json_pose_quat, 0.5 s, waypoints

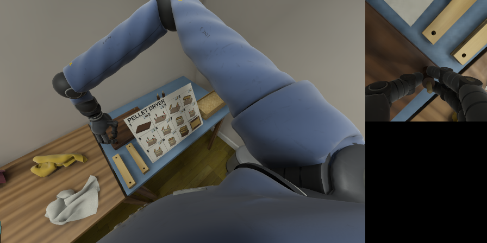R 586 237 865, -4 3 -100, -88 46 5, 7, tips 0 -16 175, 15 10 177, -15 17 177. Base. Camera 127 -26 1481, 57 -20 -80, -33 -94 0
{"arm": {"position": [0.586, 0.237, 0.865], "rotation": [0.010, 0.517, -0.856, -0.026], "gripper": 0.007, "thumb": [0.000, -0.016, 0.175], "index": [0.015, 0.010, 0.177], "middle": [-0.015, 0.017, 0.177]}, "base": [0.000, 0.000, 0.000]}

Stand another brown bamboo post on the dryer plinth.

{"arm": {"position": [0.586, 0.237, 0.864], "gripper": 0.027, "thumb": [0.000, -0.030, 0.176], "index": [0.015, 0.027, 0.177], "middle": [-0.015, 0.029, 0.178]}}
